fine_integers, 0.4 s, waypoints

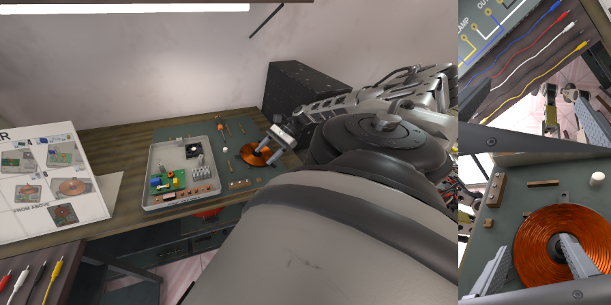R 243 -486 844, 30 68 -67, 92 -40 0, 65. L 403 295 1081, 0 0 -100, 0 -100 0, 110. Base. Head -52 45. Camera 90 -64 1286, 44 -56 -71, -79 -62 0
24298,-48581,84356,-21147,-13832,-9444,6496,40309,29490,108094,31399,-6,-10,11000,0,0,0,-9078,7846

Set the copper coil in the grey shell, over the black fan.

24238,-48504,83554,-21115,-13837,-9443,6496,40305,29515,108085,31397,-2,-9,11000,2,2,1,-9075,7845
